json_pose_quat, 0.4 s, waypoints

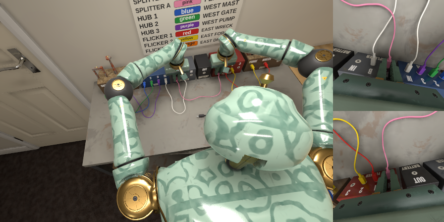R 662 -156 54, 16 -1 -99, 0 100 -1, 11. L 663 62 53, 16 0 -99, 0 100 0, 11. Base. Camera 96 128 692, 51 2 -86, -13 -99 -9
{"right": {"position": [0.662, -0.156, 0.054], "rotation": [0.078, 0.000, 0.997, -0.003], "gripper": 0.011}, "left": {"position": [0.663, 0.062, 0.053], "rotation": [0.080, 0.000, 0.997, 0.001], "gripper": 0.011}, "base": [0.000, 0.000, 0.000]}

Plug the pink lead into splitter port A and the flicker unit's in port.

{"right": {"position": [0.668, -0.156, 0.054], "rotation": [0.084, 0.004, 0.996, -0.002], "gripper": 0.000}, "left": {"position": [0.669, 0.062, 0.054], "rotation": [0.087, -0.005, 0.996, -0.003], "gripper": 0.000}}
